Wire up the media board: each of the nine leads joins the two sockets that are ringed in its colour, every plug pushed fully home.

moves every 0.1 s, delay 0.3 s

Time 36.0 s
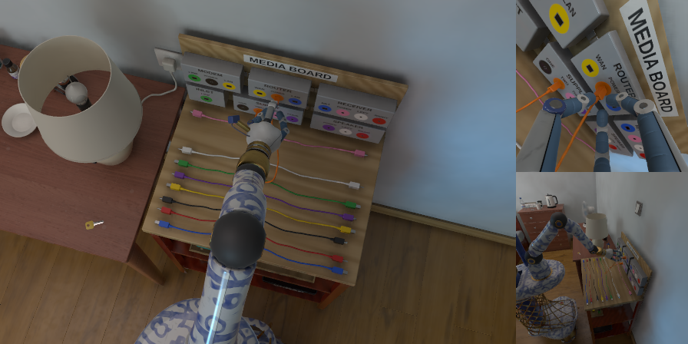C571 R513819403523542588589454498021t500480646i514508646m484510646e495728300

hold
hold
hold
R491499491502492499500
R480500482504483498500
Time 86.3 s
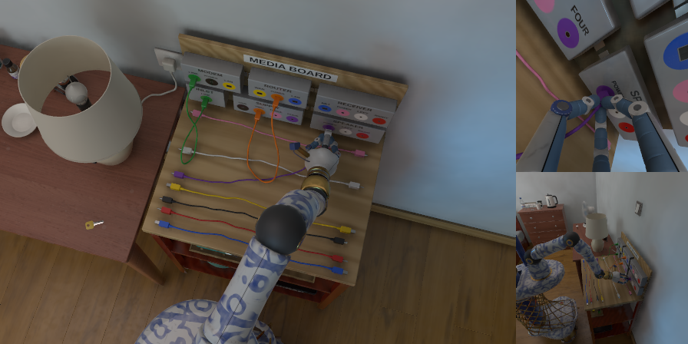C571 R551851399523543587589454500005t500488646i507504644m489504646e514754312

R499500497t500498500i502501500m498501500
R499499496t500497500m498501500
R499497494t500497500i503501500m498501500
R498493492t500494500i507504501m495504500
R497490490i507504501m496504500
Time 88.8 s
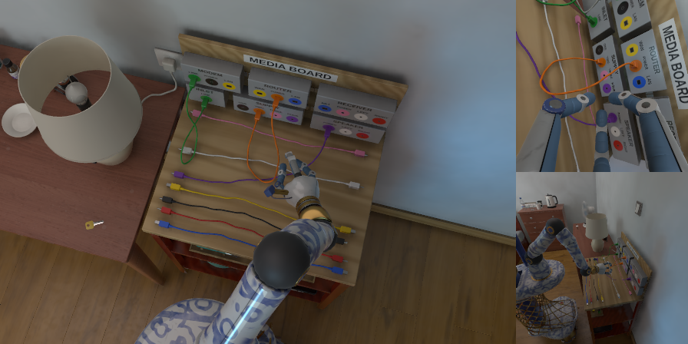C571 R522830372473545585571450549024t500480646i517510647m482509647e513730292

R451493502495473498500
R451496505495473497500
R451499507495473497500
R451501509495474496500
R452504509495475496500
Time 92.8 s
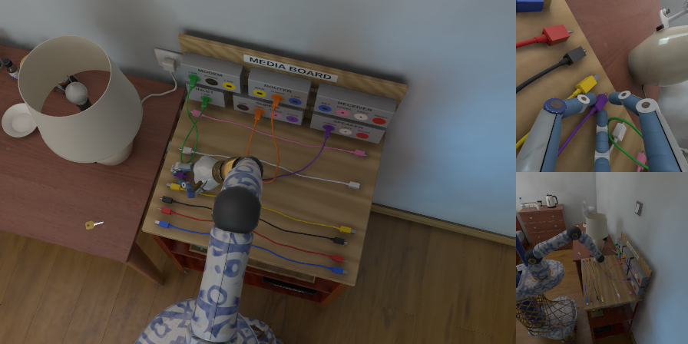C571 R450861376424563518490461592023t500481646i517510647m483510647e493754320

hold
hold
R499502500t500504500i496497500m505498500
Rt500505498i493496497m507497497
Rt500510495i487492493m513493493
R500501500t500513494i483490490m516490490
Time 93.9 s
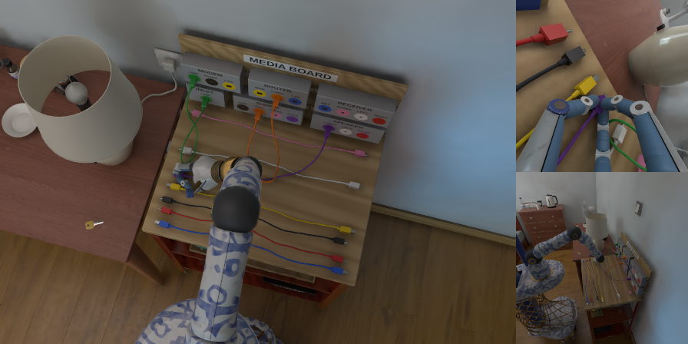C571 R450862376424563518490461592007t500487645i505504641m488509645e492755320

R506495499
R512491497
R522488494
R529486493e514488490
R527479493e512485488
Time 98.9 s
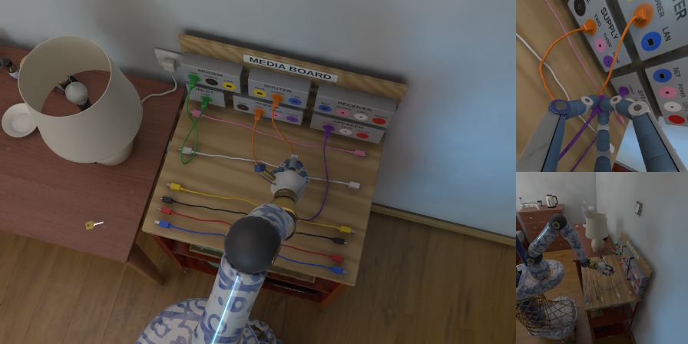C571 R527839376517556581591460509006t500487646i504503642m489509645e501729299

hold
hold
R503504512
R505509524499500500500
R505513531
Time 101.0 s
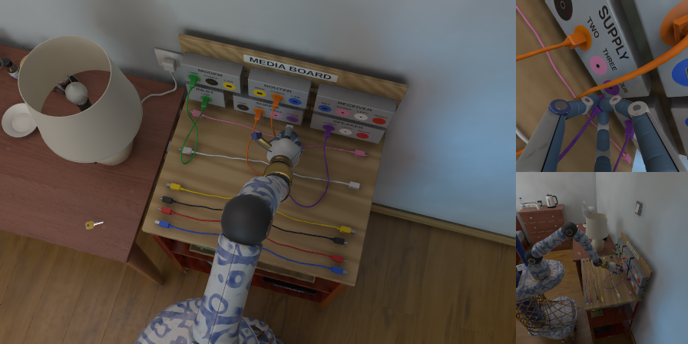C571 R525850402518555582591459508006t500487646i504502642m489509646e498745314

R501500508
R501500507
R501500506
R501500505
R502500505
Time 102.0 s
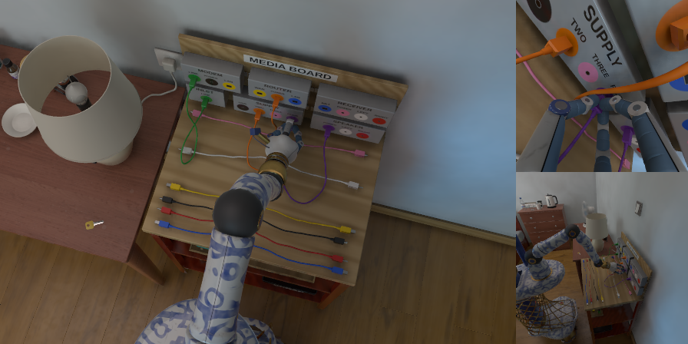C571 R526850407525546585590456497005t500487646i504502642m489509646e494750318

R501499504t500512494
R501500506
R502500507
R502500507
R502501507
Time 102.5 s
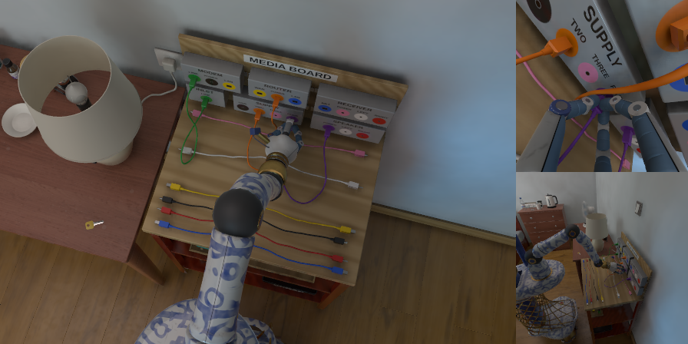C571 R526850407525546585590456497005t500487646i504502642m489509646e494750318

R502501507
R502501507
hold
hold
R501501502i495497498m515488491
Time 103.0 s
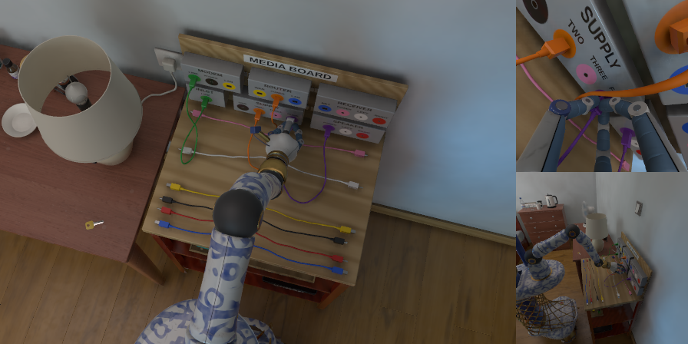C571 R526850408525546585590456497004t500488646i502502640m489509646e494751318

R500500499t500507496i500499501m510491494
R500499499t500499499i508504504m500496498
R500499499t500493501i514508506m494500501
R499500497501500500500t500493501i515509506m493500501
R498500494t500494501i510506503m493501501
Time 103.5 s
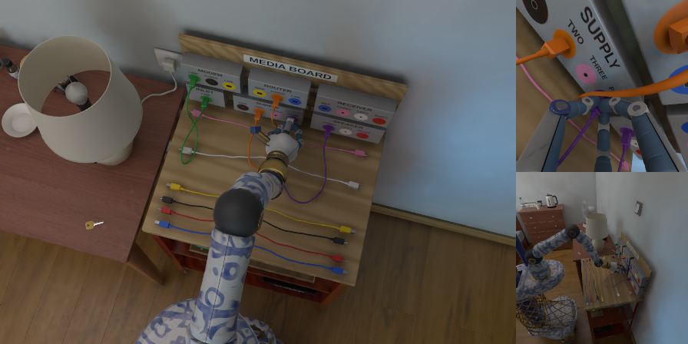C571 R526850408525546585590456497004t500487646i503502641m489510646e494750318

R498501492502499499500t500497500i504502501m496501500
R498501490502498498500t500499500m499501500
R499502489502497498500t500501500
R499502490503498499500
R499501494502499499500
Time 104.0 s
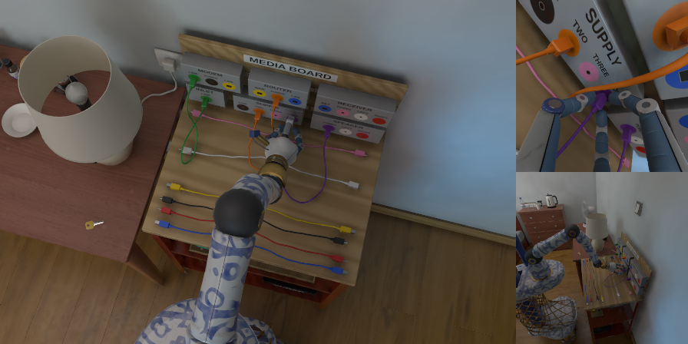C571 R525850405525544586589455497025t500479647i517510647m482510646e494750318

hold
hold
hold
R500502501t500505500i496498500m504498500
R500503502
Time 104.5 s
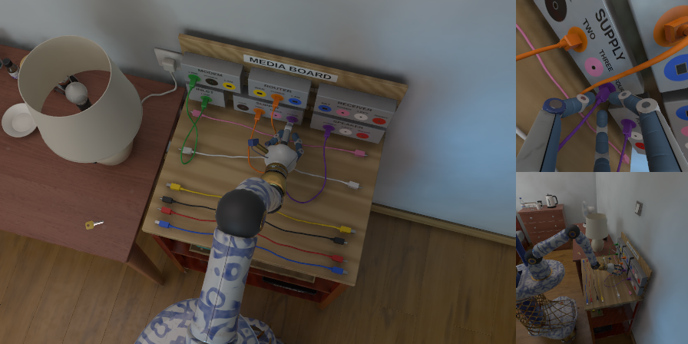C571 R525850402524541588589454498025t500480647i517510647m482510646e495750318

Rt500505500i496498500m504497500
R500501501t500505500i495497500m504497500
Rt500505500m504497500
R501500502t500504500i495497500m504498500
R502499504t500501499i498499499m502499499
R502499505t500504498i494497497m506497497
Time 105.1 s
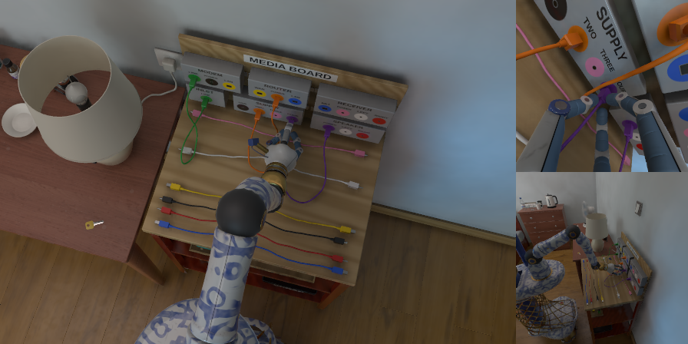C571 R525851403524541588589454498014t500486647i513508647m486508647e495751318

R502499506t500506497i493496496m508496496
R503498507
R503497509500500500500
R503498511
R503499512
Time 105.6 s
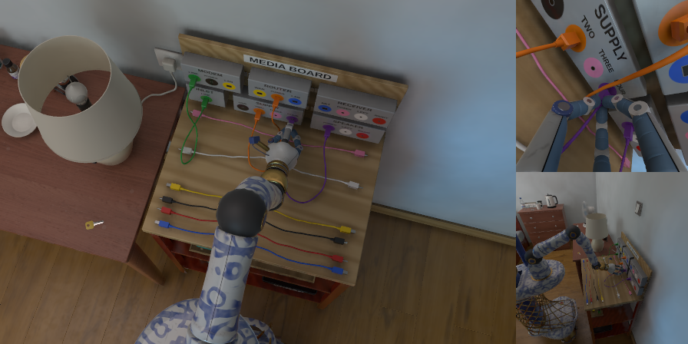C571 R526851404524542588589454498005t500489646i507504645m489506646e495752318

R504500511
R505500513
R505500515501500500500
hold
hold
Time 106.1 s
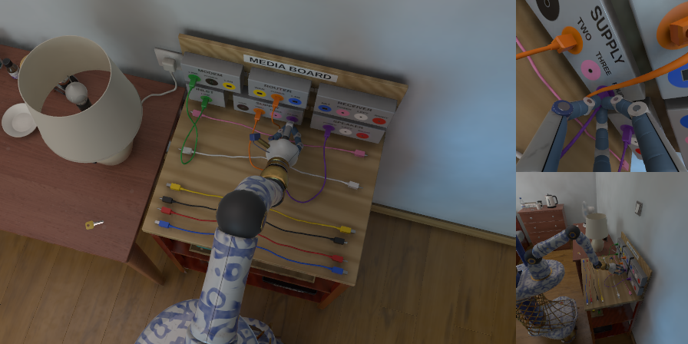C571 R526850405523542588589454499004t500490646i506504645m489506646e496752318

R504501509m508496497
R503501504t500502499i501500500m505498498
R501501500t500496500i507503501m499502499
R500501497t500492501i511506502m494504500
R500499495t500491501i511506502m493505501e496498500
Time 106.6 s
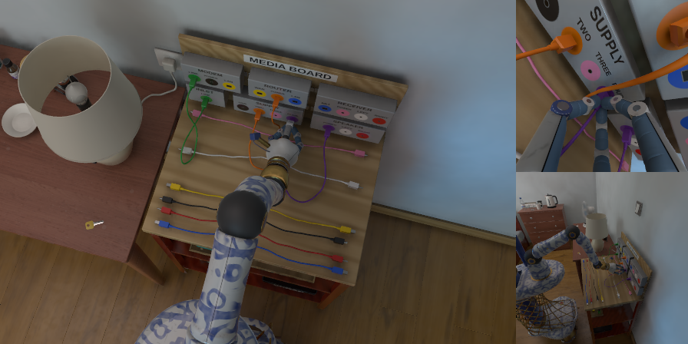C571 R526850406523543587589454499004t500489646i506504644m489506646e496752318

R499497493t500493501i507504501
R497493492t500497501m498501501
R498489491
R497488488t500501500
R496488485
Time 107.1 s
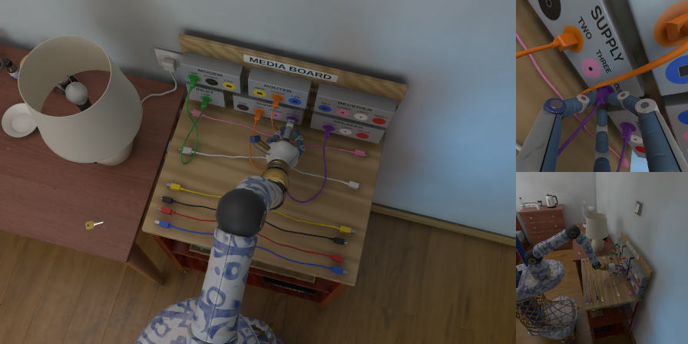C571 R526850404523542588589454498023t500480646i517510646m483510646e495751318

R496490483
R496492484
R498495490
hold
R500500500
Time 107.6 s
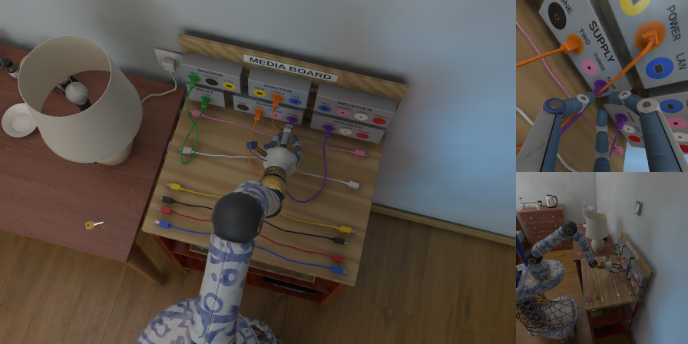C571 R524844396523542588589454498024t500480647i518510646m483510647e494744314

hold
R501499499501501500500t500497500i502501501m497501500
R507493494504509501500t500496500i503502501m497502500
R513485488507517501500t500497500i503502500
R520480487508523500500
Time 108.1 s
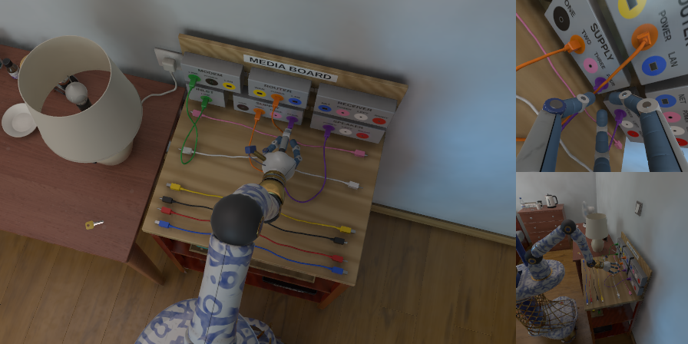C571 R523843394523541588589454498024t500480647i518510646m483510647e494742313

R526478489506526501500
R530478492503528503500
R531477494499528505500
R530478495495527507500
R528478495492525510500
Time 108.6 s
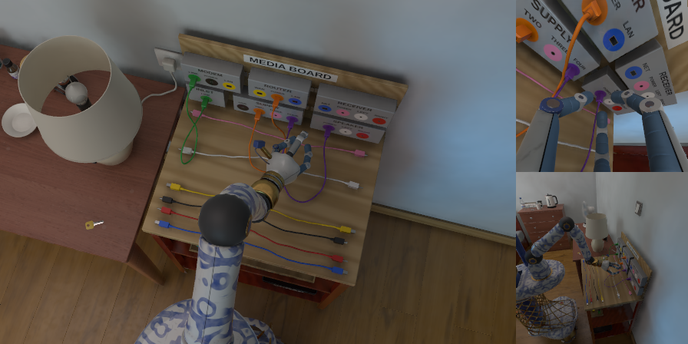C571 R534834388552534578583458463031t500477647i521512646m480512647e488739312

R527481496491523513500
R525486499491521515500
R523498503493516514500
R524512504495512510500
R527525505497507505500
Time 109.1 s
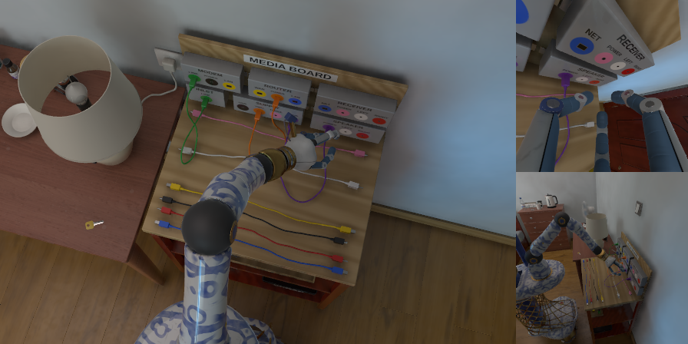C571 R549825385573549547566463435031t500477647i521512646m480512647e482733307

R526533507
R524537508500500501500
R524537507
R523536507
R521533506
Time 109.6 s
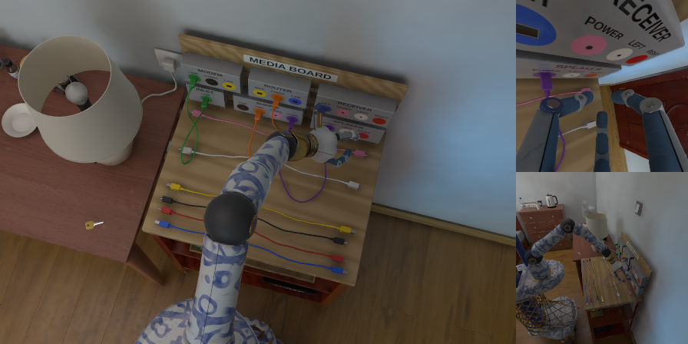C571 R563835388572563529559467426031t500477647i521512646m480512647e491741313

R517527505
R513520504
R506511502
hold
R500499500
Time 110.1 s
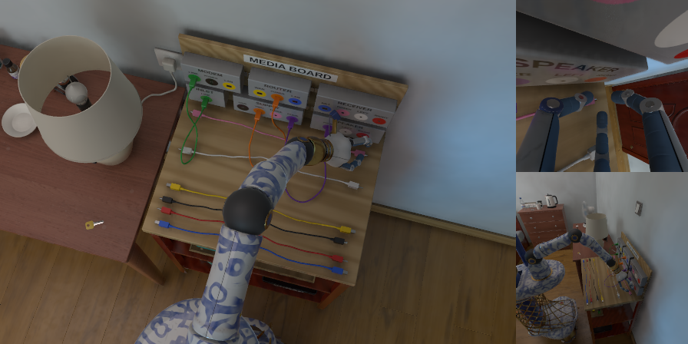C571 R574852391572563529559467426031t500477647i521512646m480512647e498757320

hold
R501500501
R501505502
R502511503501500500500
R502512502
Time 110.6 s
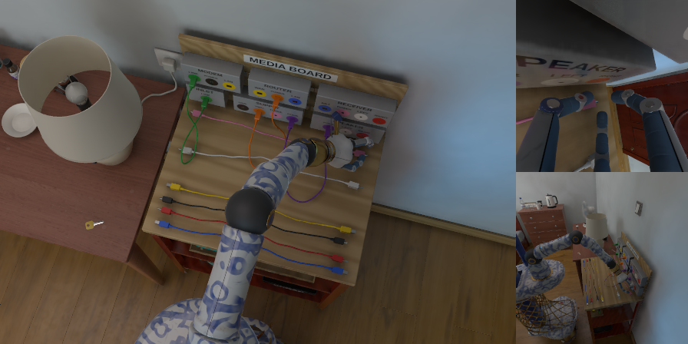C571 R575853392572563530559467426031t500477647i521512646m480512647e499760321

R502510501
R501508500
R500508498
R500506497
R499503496
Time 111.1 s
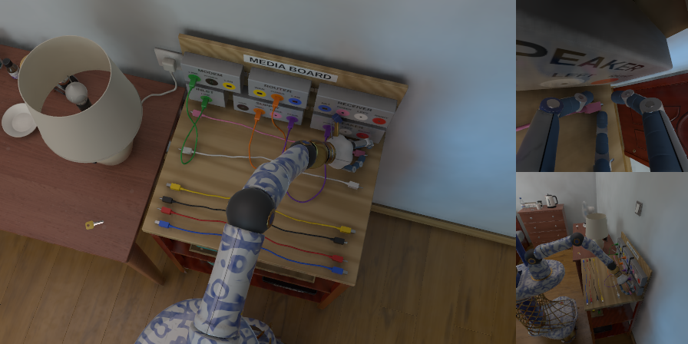C571 R576858393572563531559468426031t500477647i521512646m480512647e499764322

hold
hold
hold
hold
hold
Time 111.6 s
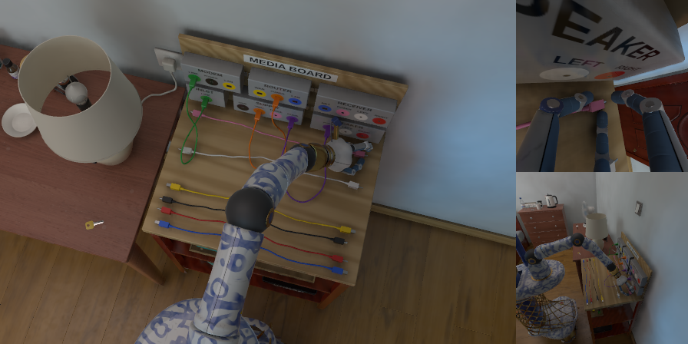C571 R576860391572563530559468426031t500477647i521512646m480512647e499765323

hold
R500501500
R500502500
R500503500m499500500
R500499500
Rm497499501
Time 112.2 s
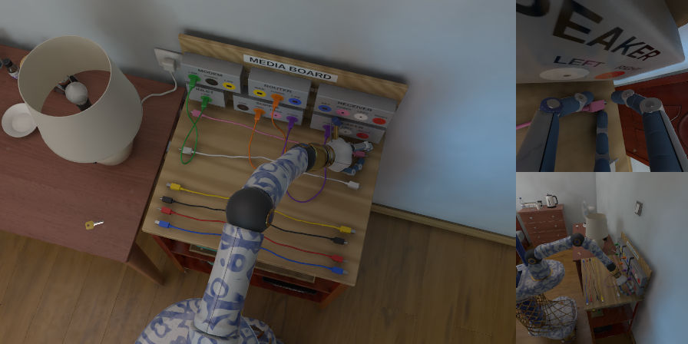C571 R576860391572563530559468426031t500477647i521512646m481512647e499765323

R501499500
Rm499500500
hold
hold
R500501500t500505500i496498500m503498500
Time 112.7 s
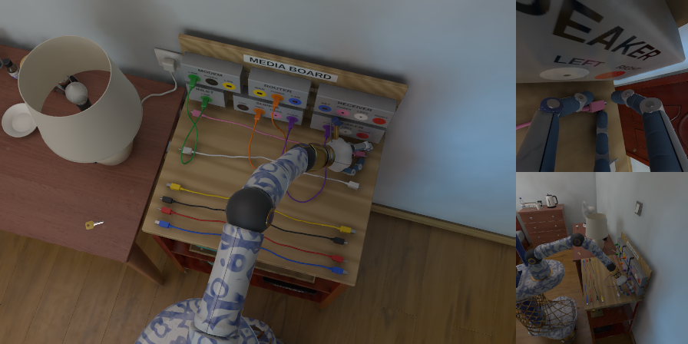C571 R576860391572563530559468426031t500477647i521512646m480512647e499765323

R500502500i492495500
R500503500t500505500i496498500m503498500
Rt500505500i496497500m503497501
Ri497498500m502497501
Rt500501500i499499500
Rt500505498i494497497m504496497
Rt500510495i489494493m510492493
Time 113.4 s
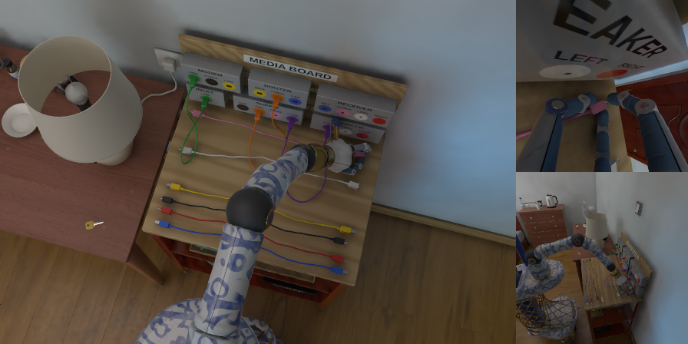C571 R576861391572563530559468426020t500482647i515509647m485510646e499766323

Rt500507496i493496496m507494495
Rt500506498m505494497
R500500500t500506498i499500501m505493497
R500499499t500508497i497498499m507491495
R497491497i496498498m508490494
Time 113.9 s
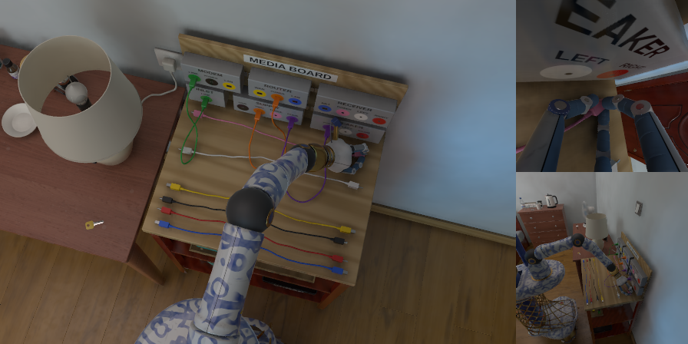C571 R576861391572563530559468426009t500486646i507504642m489510645e499766323

R493482495t500509496i496497498m509489494
R488472494i496498498
R483464493i497499499
R480459492i496498498m510489493
R479457492t500510495i495498497m512488492
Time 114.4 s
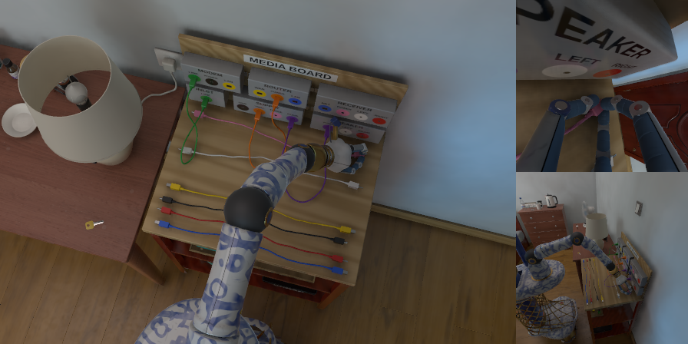C571 R574858390572563530559468426007t500487646i505503642m488510646e498762322

R479457492t500512494i493497496m513486491
R479458492500500499500i493496495m514486490
R481464493501497498500
R485471494502493495500i494497496
R490483496504488491500
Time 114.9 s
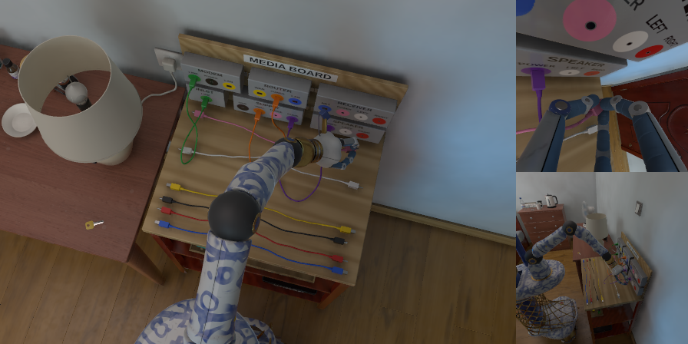C571 R565839387572563531559468426007t500487646i505503642m488510646e492743314

R493493497506484489500
R496501498507480489500t500511494i496498498m512486491
R497503499508477490500t500508496i499500500m509488493
R495503502508475492500t499510495i498499499m510487492
R495501504507474494500t499511495i496499499m512486491
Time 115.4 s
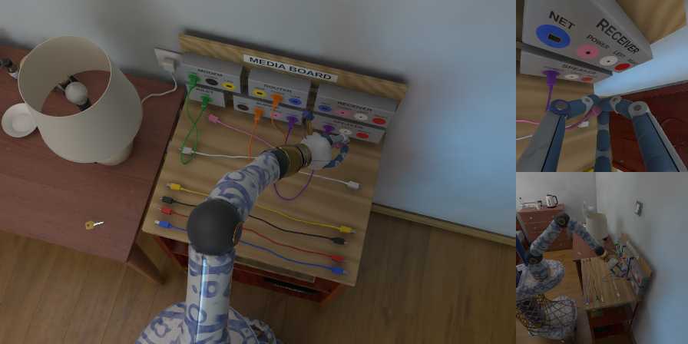C571 R557824384572552546567465435006t500487646i504503641m488509646e484733307

R497500504504473496500t499513493i495498497m514485489
R499498504502473498500
R500496504498473500500
R501495504495473500500t499512494
R503495503492474500500
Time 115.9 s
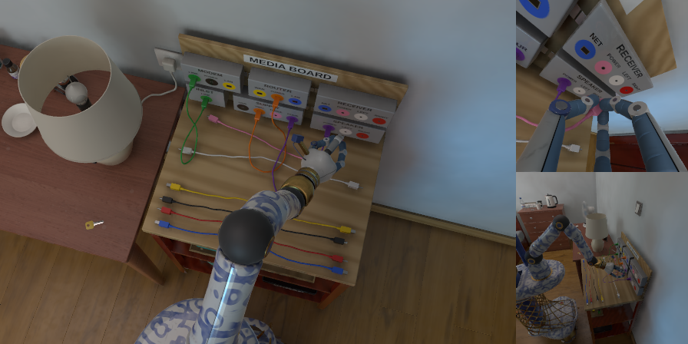C571 R554825385550536579585461464006t500487646i503502642m488509646e500732302

R505494504490475500500
R507495507490479500500
R509497511491484499500
R508499515494490499500t499513494i496499499m514484489
R505499515497495499500t499511495i499500500m512485490
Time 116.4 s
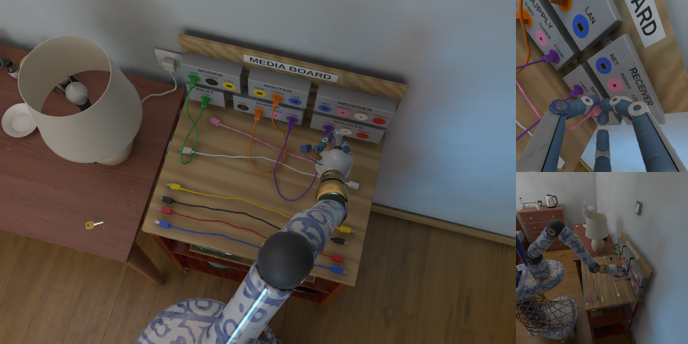C571 R553823388510545589591460510006t500487646i503502641m488509646e516732292

R502499509499498500500t499509496i502502502m510486492
Rt499509496
Rt499509495
R500500500t499510495
Rt499510495i500500499m510487492
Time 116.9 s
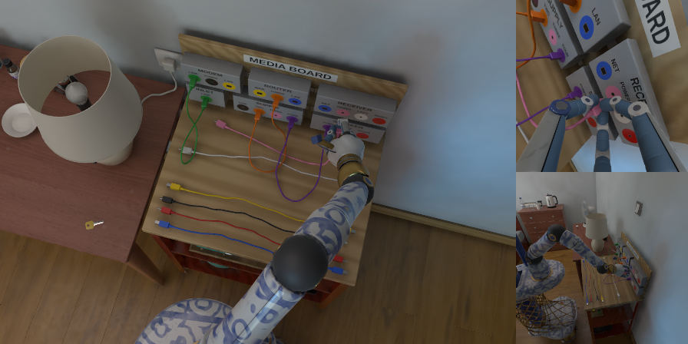C571 R556823394496553585587461529006t500487646i504503642m488509646e521736292

hold
Rt499506497i503501501m506491495
R501499504499502500500i500499500m506492495
R502499507498503501500
R502499509498503501500
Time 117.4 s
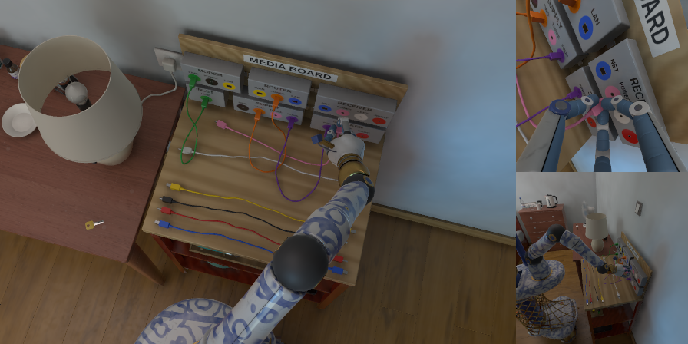C571 R556823394496553585588461529008t500486646i505504643m488509646e522736292

R503499509498503500500t499506497i501500501m505491496
R502499508498503500500t499507497i499500500m507490495
R502499508t499509496i496498498m509489494
R502500506t500507497i499499499m506491496
R502500506t499507497i501500500
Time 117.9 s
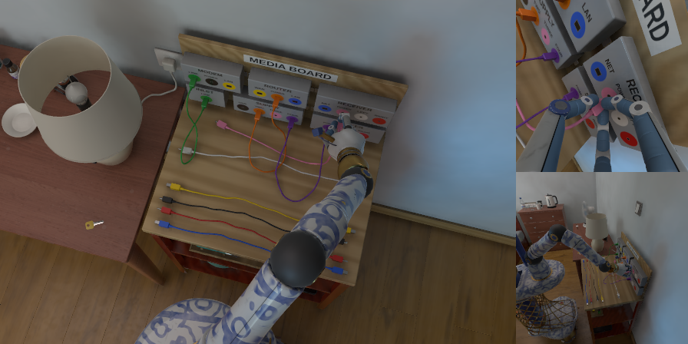C571 R557822397499556583589462526008t500486646i506504643m488509645e520737294

R501500505t499508496i498499498m509490494
R501500505t499507497i499500500m507491495
Rt499508496i498499498m509490494
R500500503t499509496i498499499m509489494
Rt499510495i496498498m511489493
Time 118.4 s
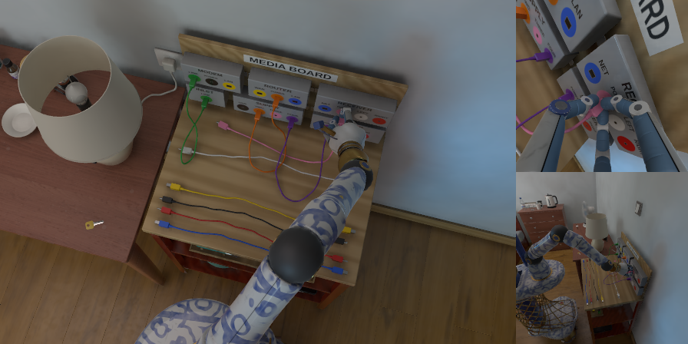C571 R558822400500556583589463525007t500486646i506503643m488509646e520738296

Rt499512494i495497497m512488491
Rt499513494i494496496m514487491
R500500504t499513494
R500501506t499513494i494496496
R501501507t499513494m514488491
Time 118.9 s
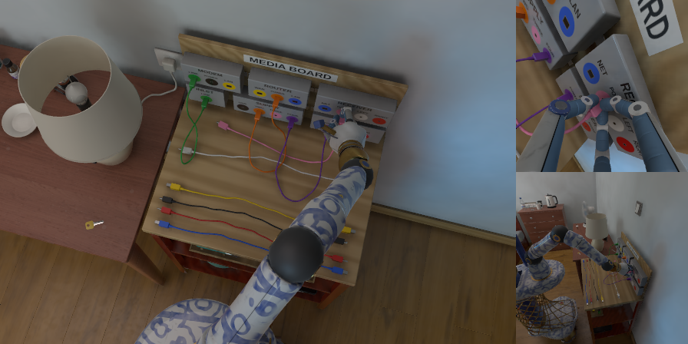C571 R558822401500556583589463525006t500486646i504503642m488508645e520739297

R501501507
R500502507
R500502507t499513493i496498498m515490491
hold
Rt499513493m515491491
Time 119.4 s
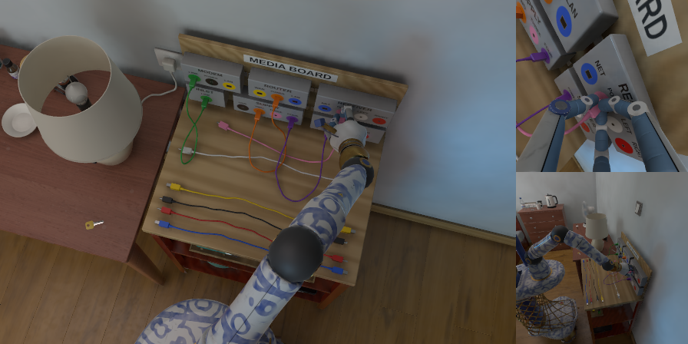C571 R559822402501556583589463525005t500486646i503501640m487506645e520739297

Rt499513493
Rt499513494i497499499
Rt499510495i498499499m512493494
R500501503t500504499i499500500m504498499
R500500500t500499500i501500500m499500500
R500500499t500499500i501501500m499500500
R500500499501500500500t500498499i502501500m498500499
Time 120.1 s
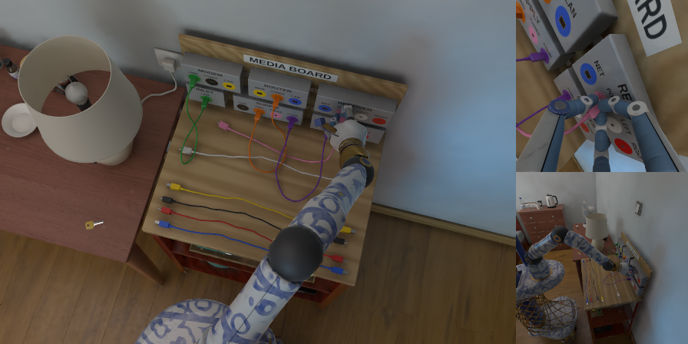C571 R559822402501556583589463525005t500485646i502500640m487506645e520740297

R499499498503502499500t500498500i503502501m498501500
R498500495504505498500t500495500i507504502m496502500
R496501492505507498500i510506504m495503501
R495502490505508498500i511507504m497503501
R496502490506508497500i509506504
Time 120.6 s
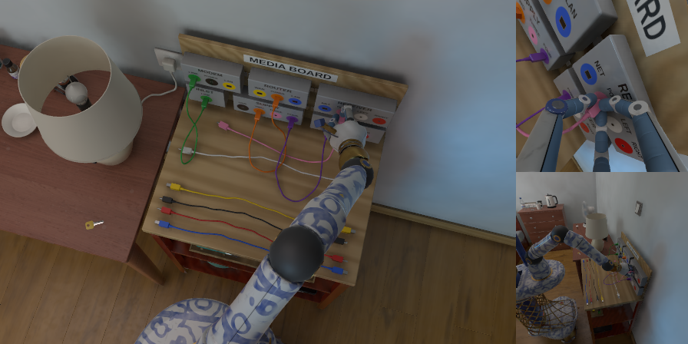C571 R558822402502555584590462523010t500482646i504502640m485508645e520739296

R496502490506508496500m500501501
R496502491506509497500i503502502
R497502491505508497500i502501501
R499501494503505498500
hold
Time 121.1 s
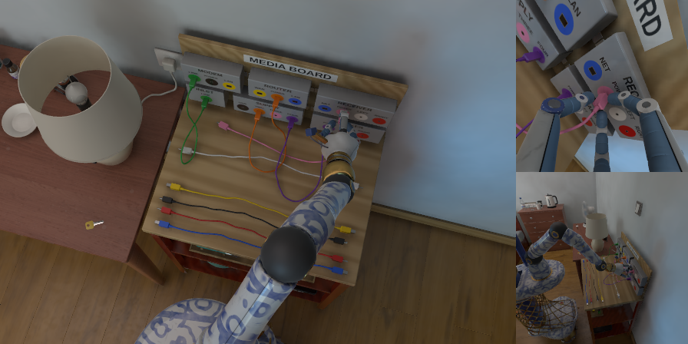C571 R557823397516546587590456507026t500478647i517509646m481511646e515735296

hold
hold
R500501500t500503500i498499500m503498500
R500501500500501500500t500505500i496498500m505497500
R500501500t500505500i496498500
R500500500t500505500i496498500m505497500
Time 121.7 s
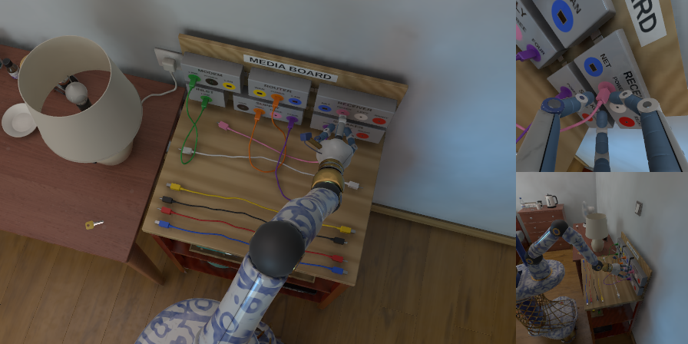C571 R556823394523541588589454498028t500478647i519510647m481511647e511734298

R501500501t500505500i496498500m505497500
R501500502t500505500i496498500m505497500
R501500504t500505500i496497500m505497500
R501499505t500502500i497498500m502499499
R501499506t500503498i496498498m505497497
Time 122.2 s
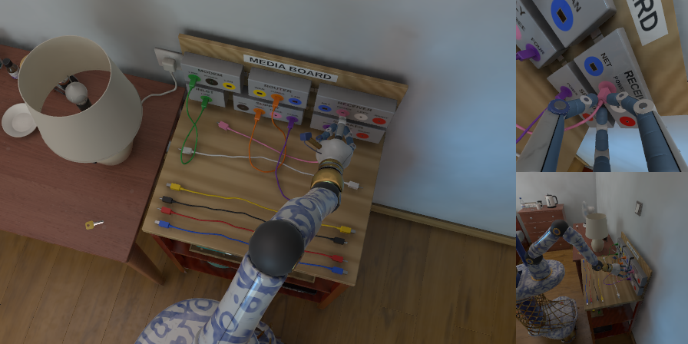C571 R556823394524541588589454497014t500485647i514508647m487507647e511734298

R501499507t500505497i494497496m508496495
R501499509
R502498510m507495496
R502499511i498499499
R503499511i499499500
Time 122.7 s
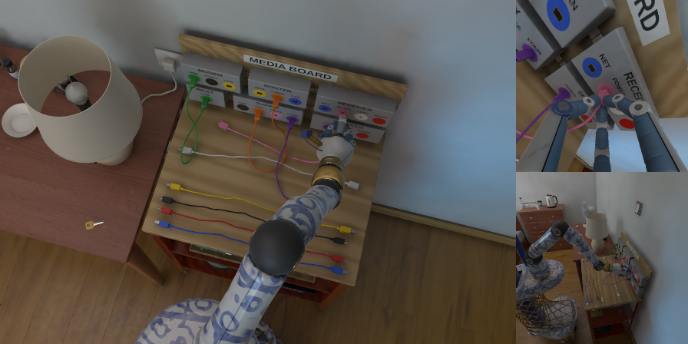C571 R557823396524542588589454497006t500489646i508505645m490506647e512735299

R503500513
R504500514
R504500514
R504501514
hold
